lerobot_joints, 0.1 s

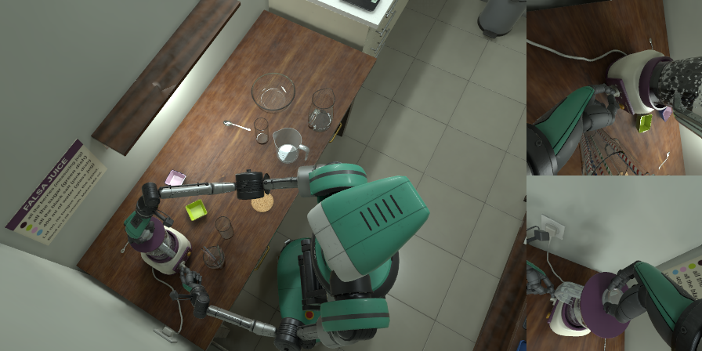R joints 76 7 -23 42 44 -79 -29, 688 -116 349, 1 0 -100, 75 66 1, 25, tips 15 22 124, 22 59 124, 5 67 124, -10 43 56, -22 42 51. L joints 36 7 -31 62 60 -58 77, 567 -48 120, -7 -97 -23, -57 -15 81, 0, tips 33 -78 94, 30 -112 120, 5 -40 64, -10 -38 59, -22 -37 55. Torso joints 339. Base. Camera 237 265 1794, 1 -37 -93, -100 6 -4
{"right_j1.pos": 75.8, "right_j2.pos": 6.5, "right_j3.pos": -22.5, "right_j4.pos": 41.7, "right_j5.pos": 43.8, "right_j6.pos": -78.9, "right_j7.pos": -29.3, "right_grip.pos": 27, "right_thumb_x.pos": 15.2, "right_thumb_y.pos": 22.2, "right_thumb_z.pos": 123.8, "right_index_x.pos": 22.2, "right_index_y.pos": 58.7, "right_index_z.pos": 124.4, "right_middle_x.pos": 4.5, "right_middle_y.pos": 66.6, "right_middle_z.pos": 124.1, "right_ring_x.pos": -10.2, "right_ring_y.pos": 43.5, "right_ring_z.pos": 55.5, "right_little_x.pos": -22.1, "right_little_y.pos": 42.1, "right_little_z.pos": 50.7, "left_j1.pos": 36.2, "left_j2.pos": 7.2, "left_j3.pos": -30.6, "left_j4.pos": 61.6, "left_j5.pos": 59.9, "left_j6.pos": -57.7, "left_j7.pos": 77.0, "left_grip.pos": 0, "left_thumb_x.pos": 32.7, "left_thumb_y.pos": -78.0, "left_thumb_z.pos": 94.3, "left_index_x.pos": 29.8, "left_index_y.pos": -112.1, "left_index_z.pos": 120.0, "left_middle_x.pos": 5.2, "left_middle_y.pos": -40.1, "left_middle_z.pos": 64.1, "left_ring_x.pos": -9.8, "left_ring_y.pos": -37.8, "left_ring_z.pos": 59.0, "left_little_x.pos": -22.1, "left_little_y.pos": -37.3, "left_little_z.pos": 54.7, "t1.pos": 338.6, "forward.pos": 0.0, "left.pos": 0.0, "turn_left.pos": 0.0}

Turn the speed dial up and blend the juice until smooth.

{"right_j1.pos": 75.6, "right_j2.pos": 6.2, "right_j3.pos": -22.5, "right_j4.pos": 38.8, "right_j5.pos": 43.8, "right_j6.pos": -77.5, "right_j7.pos": -30.6, "right_grip.pos": 11, "right_thumb_x.pos": 19.4, "right_thumb_y.pos": 60.4, "right_thumb_z.pos": 109.8, "right_index_x.pos": 20.2, "right_index_y.pos": 42.3, "right_index_z.pos": 117.6, "right_middle_x.pos": 5.0, "right_middle_y.pos": 48.7, "right_middle_z.pos": 117.7, "right_ring_x.pos": -10.3, "right_ring_y.pos": 43.7, "right_ring_z.pos": 55.3, "right_little_x.pos": -21.8, "right_little_y.pos": 42.1, "right_little_z.pos": 50.9, "left_j1.pos": 36.3, "left_j2.pos": 6.5, "left_j3.pos": -31.0, "left_j4.pos": 61.1, "left_j5.pos": 59.7, "left_j6.pos": -57.5, "left_j7.pos": 77.2, "left_grip.pos": 0, "left_thumb_x.pos": 32.5, "left_thumb_y.pos": -77.6, "left_thumb_z.pos": 95.2, "left_index_x.pos": 28.9, "left_index_y.pos": -105.1, "left_index_z.pos": 123.0, "left_middle_x.pos": 5.2, "left_middle_y.pos": -40.1, "left_middle_z.pos": 64.0, "left_ring_x.pos": -9.7, "left_ring_y.pos": -37.9, "left_ring_z.pos": 59.3, "left_little_x.pos": -21.9, "left_little_y.pos": -37.3, "left_little_z.pos": 54.5, "t1.pos": 337.9, "forward.pos": -0.1, "left.pos": 0.0, "turn_left.pos": 0.0}
